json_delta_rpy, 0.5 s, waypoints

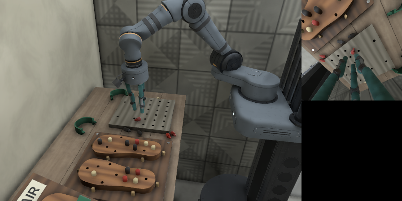R 534 94 74, -7 -5 -100, 99 9 -8, 29. Camera 340 926 648, 15 -83 -54, -98 -17 0

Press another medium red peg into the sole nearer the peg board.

{"arm": {"position": {"x": -1.4, "y": -1.7, "z": -11.7}, "rotation": {"roll": 3.1, "pitch": -4.1, "yaw": -20.4}}}
